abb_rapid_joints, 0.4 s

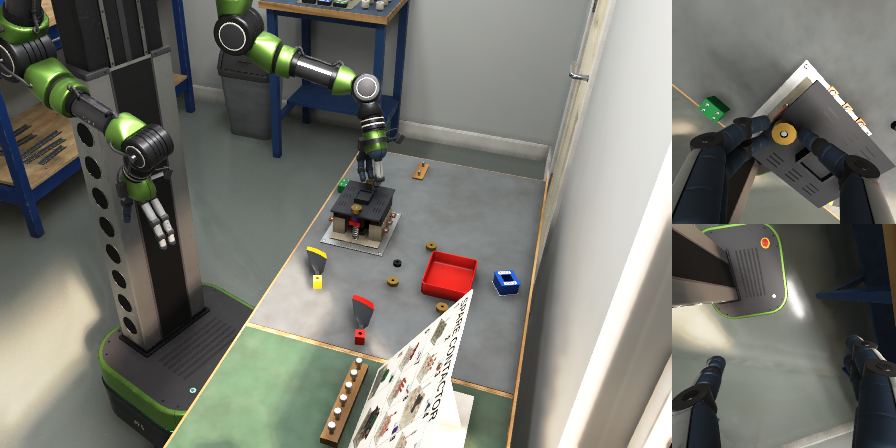R joints -7 -31 106 6 -112 11, 175 -201 889, 4 -1 -100, 100 -5 4, 126, tips 0 -75 146, 12 74 147, -12 74 147. L joints 23 -5 82 35 -59 110, 430 317 862, -5 3 -100, 83 -55 -6, 31, tips 0 24 146, 12 -23 146, -12 -23 146. Torso joints 841. Base. Camera 1186 -874 1732, -48 66 -58, 80 60 2
T_ROB_R: MoveAbsJ [-7.1,-31.3,105.8,6.0,-111.5,10.7], vmax, fine, tool0;
T_ROB_R: g_MoveTo 126.1;
T_ROB_R: Set_thumb [0.0,-74.9,145.6];
T_ROB_R: Set_index [11.5,73.7,146.7];
T_ROB_R: Set_middle [-11.5,73.7,146.7];
T_ROB_L: MoveAbsJ [22.9,-5.1,81.6,35.1,-59.4,110.1], vmax, fine, tool0;
T_ROB_L: g_MoveTo 30.5;
T_ROB_L: Set_thumb [0.0,24.3,145.5];
T_ROB_L: Set_index [11.5,-23.4,146.5];
T_ROB_L: Set_middle [-11.5,-23.2,146.2];
Set_torso [840.6];
Set_base [0.0,0.0,0.0];

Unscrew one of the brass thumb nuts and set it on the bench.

T_ROB_R: Set_index [11.5,73.6,146.8];
T_ROB_R: Set_middle [-11.5,73.6,146.8];
T_ROB_L: MoveAbsJ [23.3,4.5,71.0,31.6,-95.3,57.4], vmax, fine, tool0;
T_ROB_L: g_MoveTo 31.3;
T_ROB_L: Set_thumb [0.0,23.9,145.4];
T_ROB_L: Set_index [11.5,-23.1,146.4];
Set_base [0.1,0.0,0.0];
